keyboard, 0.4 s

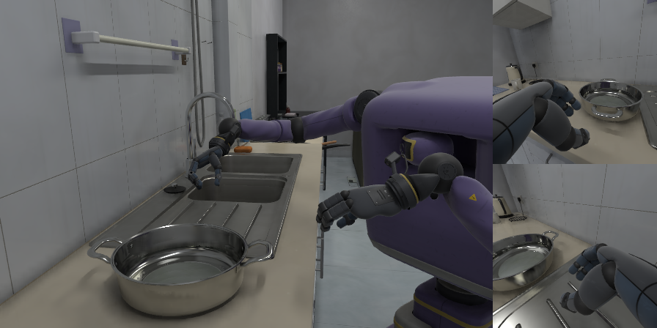R -113 297 1036, 18 77 -61, -97 2 -26, 34, tips 17 16 105, 26 65 107, 7 65 107. L 157 276 677, -52 76 39, 80 27 54, 34, tips 17 -16 105, 26 -65 106, 7 -65 106. Camera 437, 0 23 97, 100 2 0

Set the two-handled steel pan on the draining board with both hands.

R> a42 r8 s43 i4 q1 L> a18 w8 k6 e4 j1
